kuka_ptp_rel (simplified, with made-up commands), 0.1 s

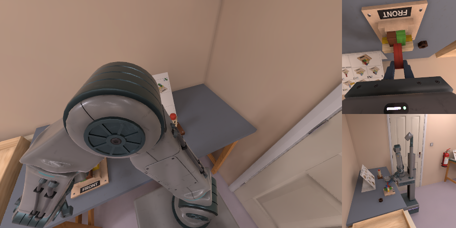R joints -56 17 21 125 -79 55 132, 338 384 133, 78 4 -63, -4 100 1, 23. Torso joints 461. Base. Camera -2 119 635, 65 -27 -71, -39 -92 0

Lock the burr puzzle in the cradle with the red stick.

PTP_REL {A1 -0.05, A2 0.14, A3 -0.03, A4 0.23, A5 -0.27, A6 -0.03, A7 0.45}
GRIP(0.4)
